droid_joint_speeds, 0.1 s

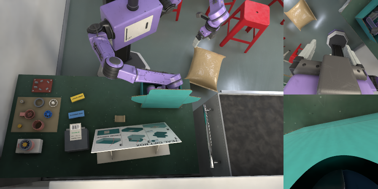R joints 111 15 65 80 -47 -91 118, 561 -48 36, 10 -7 -99, -52 -85 1, 66. L joints 170 36 34 101 0 -111 70, 425 233 280, 0 0 -100, 0 -100 0, 94. Torso joints 607. Base. Camera 761 -509 1214, -24 27 -93, 54 84 11

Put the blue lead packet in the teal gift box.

[0.30, 0.07, 0.11, -0.01, 0.39, -0.41, 0.34, 0.30, -0.01, -0.01, 0.00, 0.00, -0.01, 0.01, 0.00, 0.00, 0.003, 0.000, 0.000, 0.00]
